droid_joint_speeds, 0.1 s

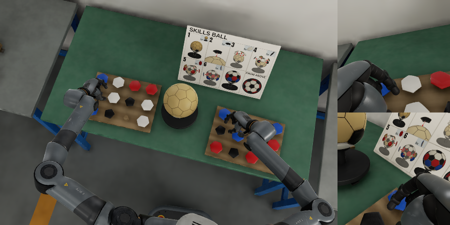R joints 35 64 -48 110 68 -46 40, 579 -150 860, -17 37 -91, 96 28 -7, 17, tips 16 23 124, 25 69 125, 6 44 76, -13 40 67. L joints 61 86 -79 86 102 -29 30, 651 444 895, 4 -37 -93, -97 -22 5, 25, tips 17 -18 124, 26 -74 125, 6 -44 75, -13 -40 67. Torso joints 626. Base. Camera 103 66 2334, 32 4 -95, 13 -99 0

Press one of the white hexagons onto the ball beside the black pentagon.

[0.01, -0.07, -0.04, -0.05, -0.01, 0.00, -0.04, 0.82, 0.000, 0.000, 0.000, 0.000, 0.000, 0.000, 0.000, 0.000, 0.000, 0.000, 0.000, 0.000, -0.15, -0.25, -0.04, -0.18, -0.07, 0.21, 0.10, 0.74, 0.000, 0.000, 0.000, 0.000, 0.000, 0.000, 0.000, 0.000, 0.000, 0.000, 0.000, 0.000, 0.000, 0.000, 0.000, 0.00]
